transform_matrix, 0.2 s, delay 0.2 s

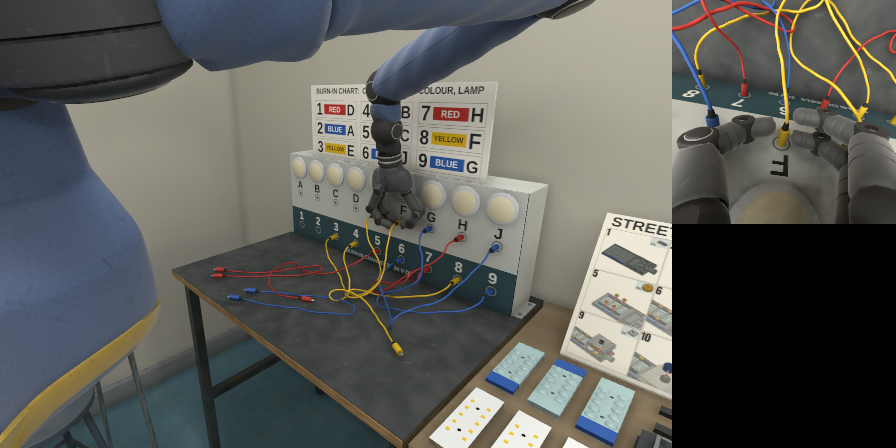R 849 -329 159, 19 -10 -98, 34 94 -3, 18, tips 0 -21 159, 15 20 160, -15 19 160. Base. Camera -148 -495 511, 89 31 -33, 32 -95 -1
matrix: -0.921 0.337 0.194 0.849 0.323 0.941 -0.098 -0.329 -0.216 -0.028 -0.976 0.159; gripper: 0.018; thumb: 0.000 -0.021 0.159; index: 0.015 0.020 0.160; middle: -0.015 0.019 0.160
base: 0.000 0.000 0.000

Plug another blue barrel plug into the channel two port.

matrix: -0.921 0.336 0.194 0.831 0.323 0.941 -0.098 -0.319 -0.216 -0.028 -0.976 0.162; gripper: 0.031; thumb: 0.000 -0.028 0.159; index: 0.015 0.026 0.161; middle: -0.015 0.026 0.160
